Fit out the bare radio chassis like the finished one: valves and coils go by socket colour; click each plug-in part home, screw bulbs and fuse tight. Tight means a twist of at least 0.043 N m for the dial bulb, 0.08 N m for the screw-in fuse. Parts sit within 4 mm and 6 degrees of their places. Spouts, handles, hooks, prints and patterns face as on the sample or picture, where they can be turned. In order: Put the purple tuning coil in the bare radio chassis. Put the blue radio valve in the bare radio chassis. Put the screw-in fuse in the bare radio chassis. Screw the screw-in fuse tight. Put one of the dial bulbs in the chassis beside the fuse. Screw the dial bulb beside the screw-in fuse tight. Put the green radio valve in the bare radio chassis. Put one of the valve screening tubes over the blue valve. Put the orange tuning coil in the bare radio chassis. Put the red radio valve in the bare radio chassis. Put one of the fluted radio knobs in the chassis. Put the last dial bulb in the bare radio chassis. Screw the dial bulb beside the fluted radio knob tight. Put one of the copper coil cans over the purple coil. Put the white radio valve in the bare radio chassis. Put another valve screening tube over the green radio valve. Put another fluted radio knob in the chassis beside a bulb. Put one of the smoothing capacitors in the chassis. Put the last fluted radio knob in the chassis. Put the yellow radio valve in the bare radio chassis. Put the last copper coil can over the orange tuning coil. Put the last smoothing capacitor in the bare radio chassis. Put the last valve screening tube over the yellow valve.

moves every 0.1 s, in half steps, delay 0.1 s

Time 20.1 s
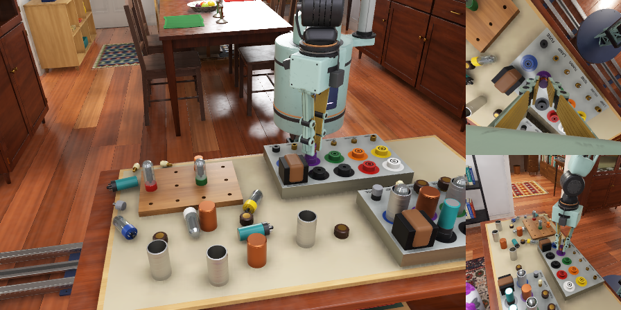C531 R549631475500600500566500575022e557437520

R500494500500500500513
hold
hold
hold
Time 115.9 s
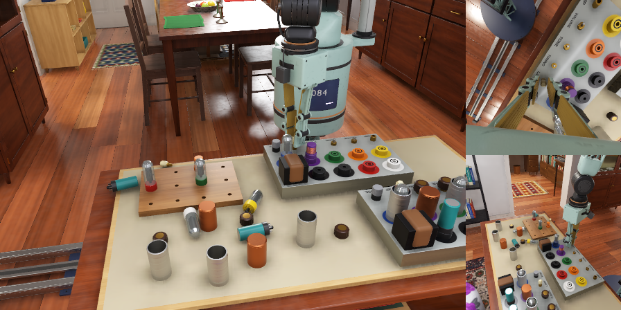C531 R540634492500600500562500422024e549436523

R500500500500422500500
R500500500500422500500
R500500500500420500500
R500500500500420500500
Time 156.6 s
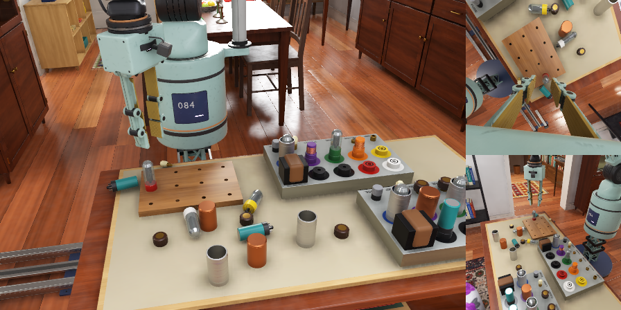C531 R448612457502600501456501410044e451424517

R488542497498488503500
R497530498
hold
R500504500499498502500
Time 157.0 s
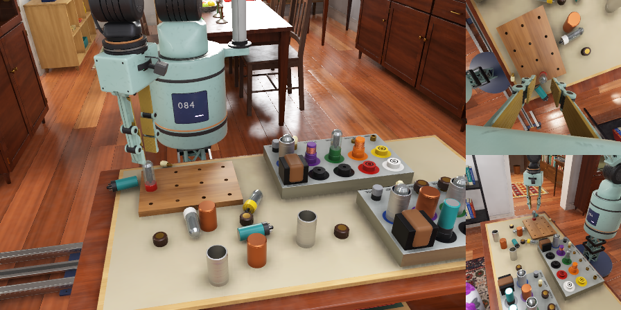C531 R446621457501600500463501407044e448430508

hold
R500500500
hold
hold
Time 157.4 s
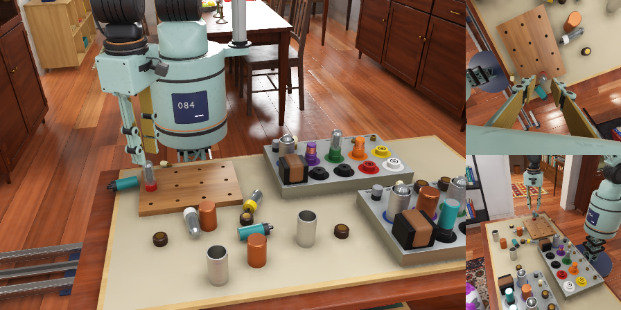C531 R445621457500600500464500407044e449430508

hold
R500518500
R500536500500502500500
R500546500
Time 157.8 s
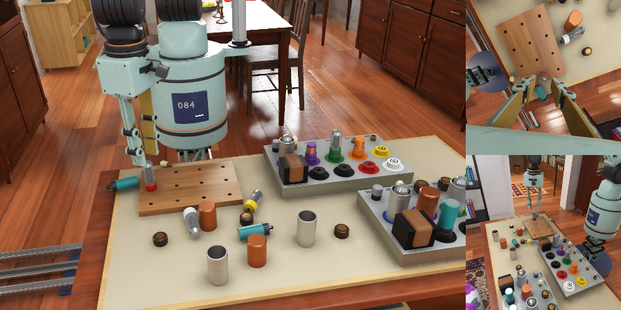C531 R445623457500600500464500407044e449431507

R501542503
R501534503
R502528501
hold
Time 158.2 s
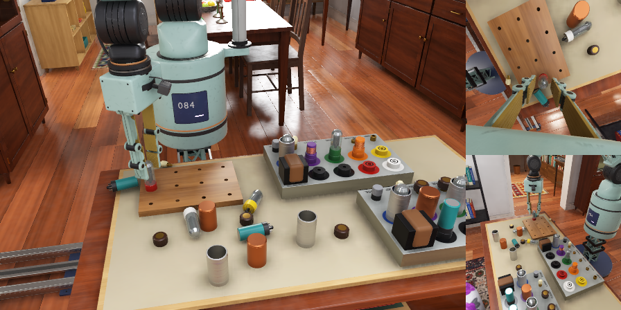C531 R446632457500600500463500407044e448437500

R500504500
hold
R500500500500500500473
hold
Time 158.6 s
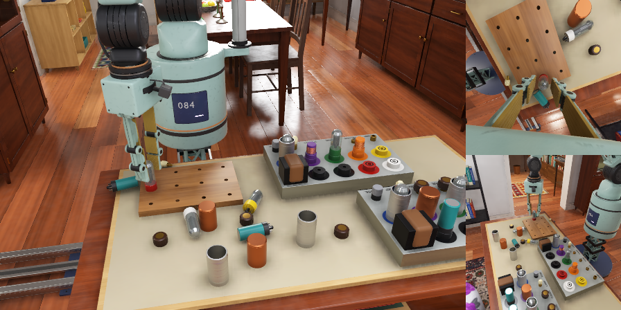C531 R446633457500600500463500407044e448438498

hold
hold
hold
hold
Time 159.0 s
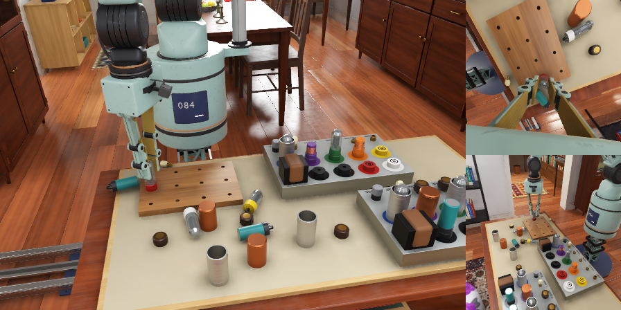C531 R446633457500600500463500407026e448438498

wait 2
R500478500
R504454500
R522434502
R546432502
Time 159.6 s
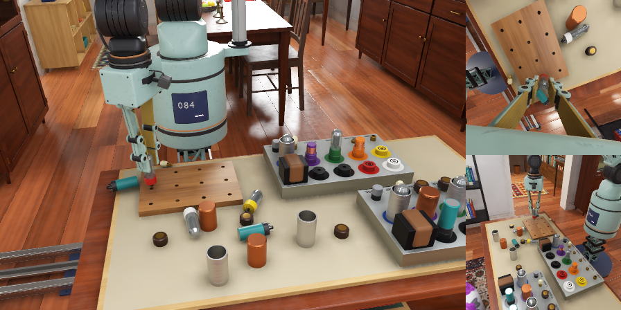C531 R446626457500600499463500407026e449434502

R577442504
R597460505
R607478503
R609484505
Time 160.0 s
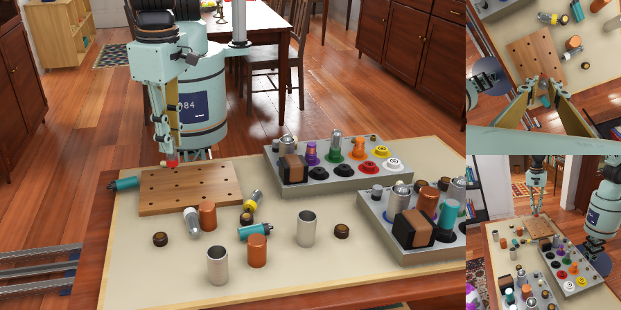C531 R464615458498600500463499407026e459426513

R609488505
R611488506
R612486504
R612486504
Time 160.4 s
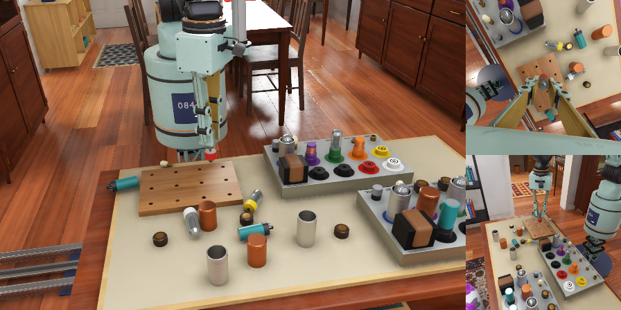C531 R488612459498600500463499407026e474425517

R609486505
R609486505
R609488505
R610488503
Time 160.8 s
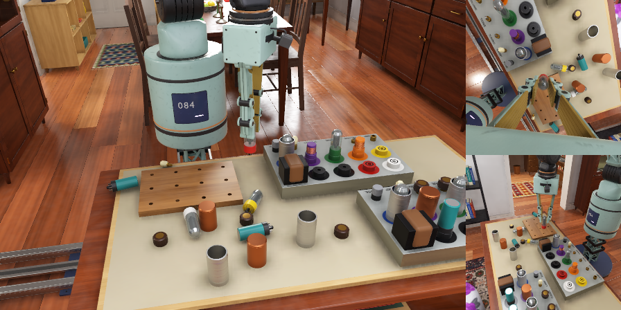C531 R512608460498600500463499407026e487425521

R612486504
R611486506
R609488505
R612488504
